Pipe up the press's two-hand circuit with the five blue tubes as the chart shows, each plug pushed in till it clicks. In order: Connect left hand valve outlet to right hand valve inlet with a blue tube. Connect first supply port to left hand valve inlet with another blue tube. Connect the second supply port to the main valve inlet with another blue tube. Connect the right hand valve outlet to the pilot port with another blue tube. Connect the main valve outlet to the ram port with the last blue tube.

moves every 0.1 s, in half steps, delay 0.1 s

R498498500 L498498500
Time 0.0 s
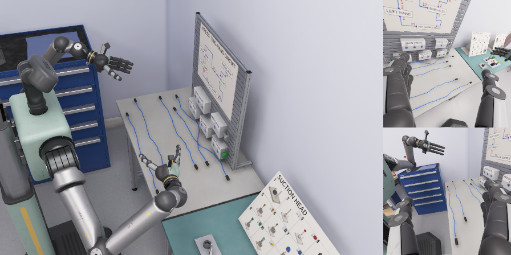C542 R479777520471507595596507529126t500425645i523574647m500574647r477574647e433802426 L430755632591532474481477405126t500576645i523426647m500426647r477426647e319781681

R498496500 L498496500
R498490500e500490500 L496490500e500492500
R496480498e500480500 L496480500e500484500
R496470498e500470500 L496470498e502472500
R498464500e502462500 L498464498e500464500
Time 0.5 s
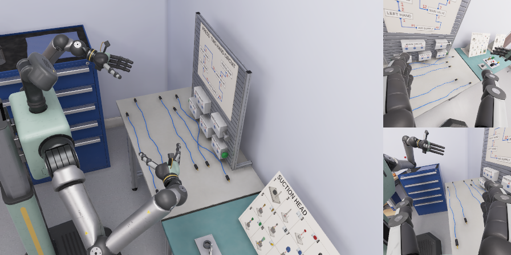C542 R479773520471507595596507529126t500425645i523574647m500574647r477574647e433799426 L430751632591532474481477405126t500576645i523426647m500426647r477426647e319777681

R498454500e502456500 L498456500e500456500
R498448500e504454500 L498448500e498448502
R496450500e504456500 L496450500e498450502
R496454500e502458500 L496454500e498454500
R498456500e502458500 L498456500e500458500
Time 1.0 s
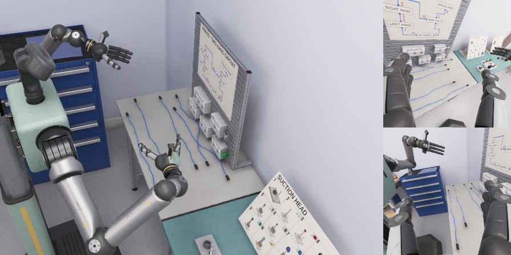C542 R478760520471507595596507529126t500425645i523574647m500574647r477574647e434787426 L430738632591533474481477405126t500576645i523426647m500426647r477426647e318764681

R498458500e502460500 L498458500e500458500
R498460498e502462500 L498462500e500462500
R498462498e500462500 L496464498e500464500
R498462500e500462500 L496464498e502466500
R496462500e500462500 L498462500e502464500
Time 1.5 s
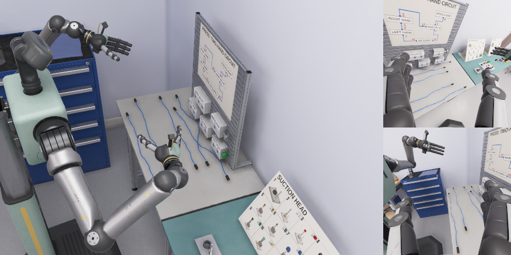C542 R479749520471507595596507529126t500425645i523574647m500574647r477574647e434776426 L430727632591533474481477405126t500576645i523426647m500426647r477426647e318753681

R496462500e500462500 L498462500e500464500
R498462500e500462500 L496462500e500464500
R498464500e502462502 L496462500e500464500
R496458498e502460502 L498458500e500460500
R496456498e500458500 L498456500e500458500
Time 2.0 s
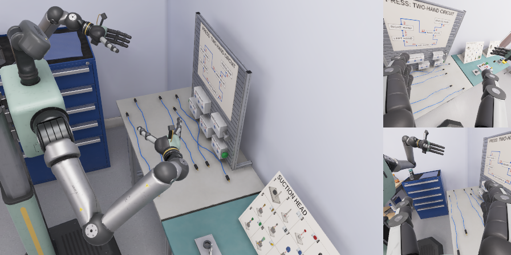C542 R479738520471507595596507529126t500425645i523574647m500574647r477574647e434766427 L430717632591533474481477405126t500576645i523426647m500426647r477426647e318743681

R498456500e502456500 L496456498e500458500
R498458500e502456500 L496458498e500460500
R498458500e500456500 L498460500e502462500
R496456500e500456500 L498456500e500458500
R496456500e500456500 L496456500e500458500
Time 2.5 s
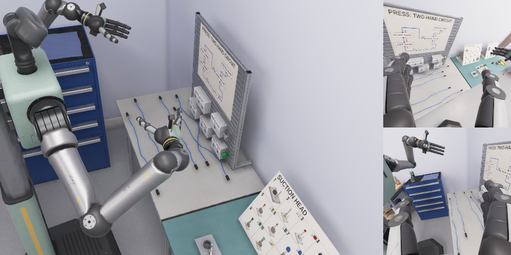C542 R479727520471507595596507529126t500425645i523574647m500574647r477574647e434754427 L430705632591532474481477405126t500576645i523426647m500426647r477426647e319731681

R496456498e502456500 L496456500e500458500
R498456498e502456500 L496456498e500458500
R498458500e500458500 L496458498e502462500
R498466500e498460498 L498466500e504470498
R496474500e498464498 L498474500e504478498
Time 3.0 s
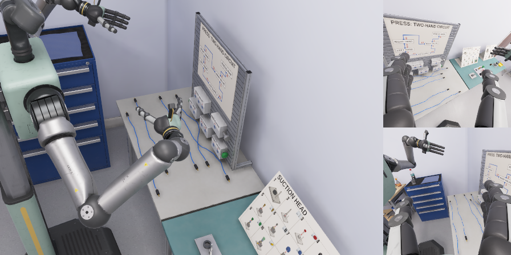C542 R479716520471507595596507529126t500425645i523574647m500574647r477574647e433742426 L430694632591533474481477405126t500576645i523426647m500426647r477426647e319720681

R496482500e500478500 L496484500
hold
hold
hold
hold
hold
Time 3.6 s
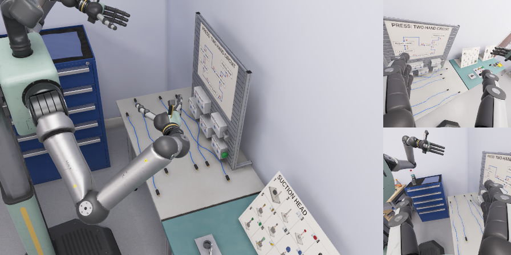C542 R479714520471507595596507529126t500425645i523574647m500574647r477574647e433740426 L430692632591533474481477405126t500576645i523426647m500426647r477426647e319719681

B507504498
B518510493
B529516489
B540521486
B547524484
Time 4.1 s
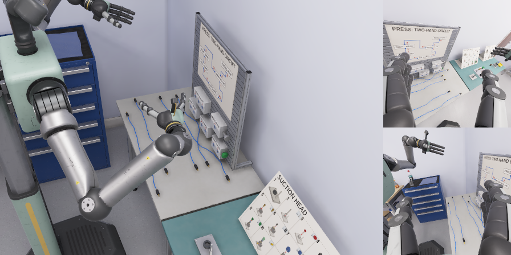C542 R485713526474507596596506526126t500425645i523574647m500574647r477574647e438740435 L440692640590532471478478405126t500576645i523426647m500426647r477426647e331719692

B552526481
R502500500 B551526481
B548525482
B541522485
B532517488
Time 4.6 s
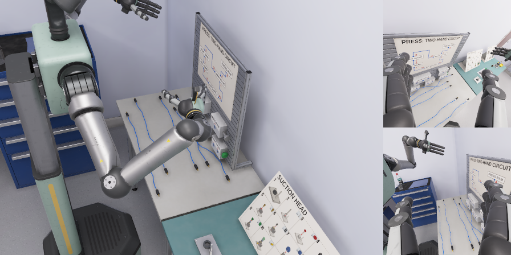C542 R504714543480507598598507519126t500425645i523574647m500574647r477574647e448740453 L466693659588533465472477407126t500576645i523426647m500426647r477426647e360719717

B521511492
L492496492 B509505497
hold
hold
hold
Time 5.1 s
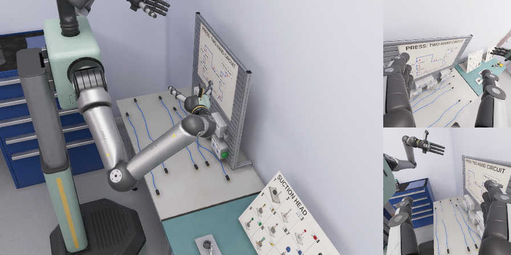C542 R506714545481507598598507518126t500425645i523574647m500574647r477574647e450740457 L470692661587532464470477407126t500576645i523426647m500426647r477426647e366719722

hold
hold
hold
hold
hold
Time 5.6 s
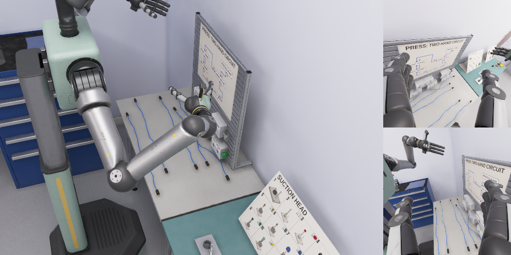C542 R507714545482507598598507518126t500425645i523574647m500574647r477574647e451740457 L471693662587533464470477407126t500576645i523426647m500426647r477426647e366719722

hold
hold
Li500496498r500496498
Li500487494r500487494
Li500481490r500481490
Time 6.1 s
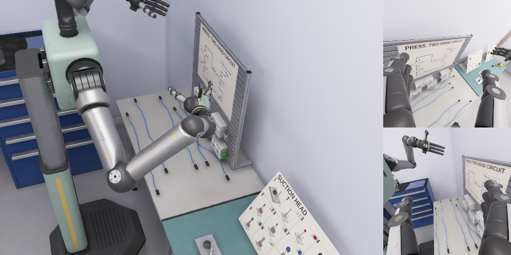C542 R507714545482507598598507518126t500425645i523574647m500574647r477574647e451740457 L471692662587533464470477407126t500576645i523422645m500426647r477422645e366719722

Li500477486r500477486
Li500483488r500483488
Li500490492r500490492
hold
Li500497497r500497497
hold
Ri500504498r500504498
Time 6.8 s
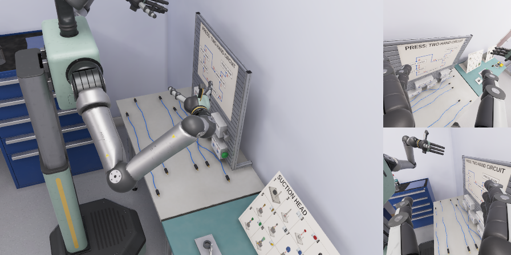C542 R507714545482507598598507518126t500425645i523574647m500574647r477574647e451740457 L471692662587533464470477407126t500576645i523400631m500426647r477400631e366719722

Ri500513494r500513494 Li500497497r500497497
Ri500518490r500518490
Ri500524485r500524485
Ri500516489r500516489
Ri500511491r500511491
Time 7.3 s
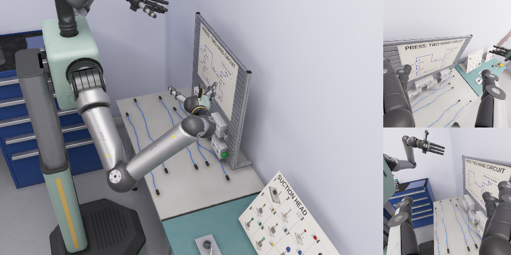C542 R507714545482507598598507518126t500424645i523598633m500574647r477598633e451740457 L471692662587533464470477407126t500576645i523400631m500426647r477400631e366719722

hold
hold
R498504500498500498500t500501500m500499500 L502508504496496500500t500499500i500498498m500502500r500498498
R498508502t500505500i500501500m500495500r500501500e494486490 L508518510492492502500t500495500m500505500e512528496
R500514502496502498500t500508500m500492500e490480484 L514526516488488502500t500492500m500508500e554566485
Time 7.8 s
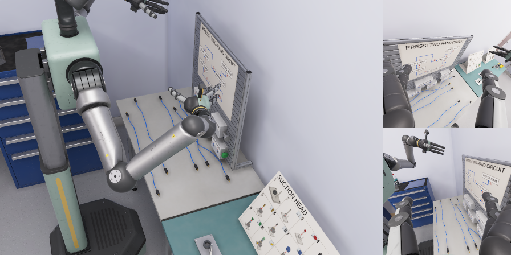C542 R507715545482508598598506518126t500426645i523603628m500572647r477603628e450738456 L472694663588532465473474407126t500574645i523400632m500428647r477400632e367722722

R500516502494502496500t500510500m500490500e492484488 L518532520484484502500t500490500m500509500e598600469
R502520504494502494500t500510500m500490500e496490492 L522538522482482502500t500490500m500510500e590598459
R506532506492502492500t500509500m500490500 L524546526480478502500t500491500m500511500e546578459
R504540506490504492500t500507499m500490499 L526552528476474504500t500493500m500511500e516568462
R502544506488504490500t500506499m500489499 L522552526474472502500t500494500m500511500e500562464
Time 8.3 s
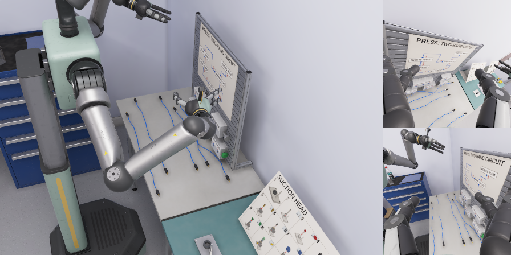C542 R509723547485516597599502515098t500440646i523603629m500556647r477603629e449735453 L480706670593529476491456411098t500560646i523401632m500444647r477401632e383746712

R502548508486504488500t500506500m500489500 L520550528474472500500t500494499m500511500e500564456
R504550508486504488500t500507500m500489497 L520546528472472500500t500493499m500511496e503564452
R506550508486504488500t500508500m500489493 L520544528472474500500t500492499m500511491
R506552508484506490500t500509500m500489488 L518544528472474500500t500492500m500511488
R504552508484506490500t500509498m500490487 L514540528472474498500t500491498m500510487
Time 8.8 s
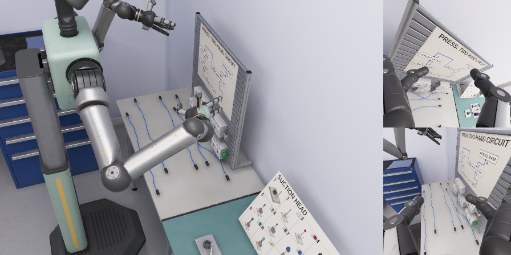C542 R511738549491530595599493512071t500449645i523603629m500538640r477603629e448733452 L486719678596525492512434426071t500551645i523401632m500463639r477401632e382762699

R504550508486504488500t500509495m500490491 L510536524472476498500t500491495m500510492
R504550508486504488500t500509492m500490496 L506534524472476498500t500491492m500510496
R502550508486504488500t500509490m500490499 L506532524472476496500t500491489m500510499
R502550508486504488500t500509488m500494500 L504530524470476496500t500490488m500506500
R502550508486504486500t500510491m500496500 L500526522470476496500t500490491m500504500
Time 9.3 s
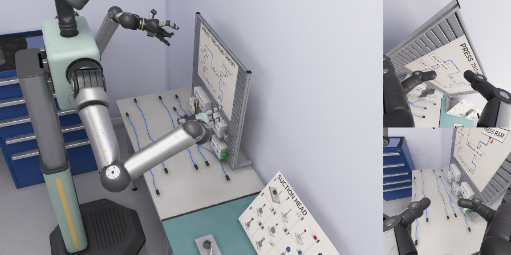C542 R513752551498543590598484509042t500464635i523603629m500523631r477603629e447733452 L489728685597523507524416451041t500536634i523401632m500477631r477401632e380774685

R502552508486504486500t500509494 L498526522470476496500t500492495e503530446
R500552508486504488500t500507498 L496524522472478496500t500493499e503526448
R500552506486504486500t500506500 L494520522472478496500t500494501e503524452
R500550506486504486500 L492520520470478496500t500496501
R500550506486504486500t500504500i500499501m500496498r500499501 L492520520470478496500t500496499i500498498m500504498r500498498
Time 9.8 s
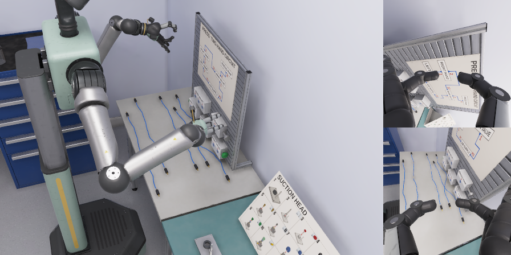C542 R515768552508554584596473509030t500474629i523603629m500522631r477603629e445735452 L489735691595525521528406483029t500526629i523401632m500479631r477401632e379781672

R498552506486504486500t500501500i500499500m500499499r500499500 L490518520470478496500t500499500i500497497m500501500r500497497
R496550506486504486500m500499500 L488518518470478496500t500500499m500502499
R494550506486502484500t500502499i500499501m500496499r500499501 L488518518470476496500t500499500m500498501
R496548506488502484500t500502500i500502498m500501501r500502498e490512502 L486516520470476496500t500498500
R494548506488502484500e488516504 L486516518470478496500
